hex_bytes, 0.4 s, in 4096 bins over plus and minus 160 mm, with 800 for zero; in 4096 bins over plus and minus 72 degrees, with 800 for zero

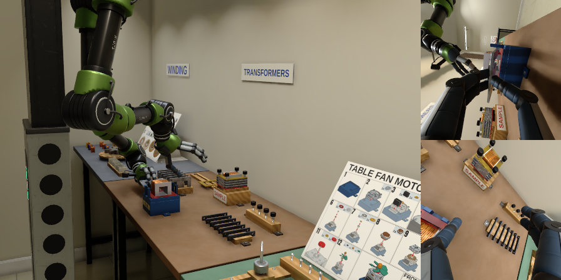R -64 342 1417, 67 70 23, 73 -59 -35, 104, tips 0 -62 146, 12 60 146, -12 60 147. L -223 435 1550, 43 -5 -90, 2 100 -5, 0, tips 0 7 144, 12 -8 146, -12 -7 146. Base. Camera 1340, 0 17 98, 100 -2 0

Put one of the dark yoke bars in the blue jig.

6E38B593074E9B040E2B5800800800800800800800800800803801821800800800FFF800800800800800800800800800800800800
